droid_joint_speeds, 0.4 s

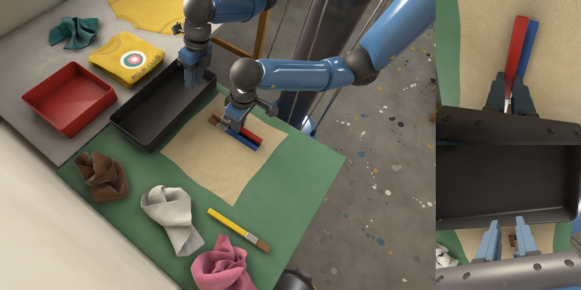R joints 2 -14 130 1 -104 -91, 375 -225 902, 21 0 -98, -98 2 -21, 26. L joints -40 7 97 0 -104 -49, 384 -42 838, 0 0 -100, 100 0 0, 15. Torso joints 712. Base. Camera 763 158 1503, -38 -28 -88, -60 80 1

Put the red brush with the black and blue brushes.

[0.01, 0.00, 0.00, 0.00, -0.01, -0.01, 0.72, -0.01, 0.01, -0.06, 0.00, 0.05, -0.02, 0.87, 0.000, 0.000, 0.000, 0.000]
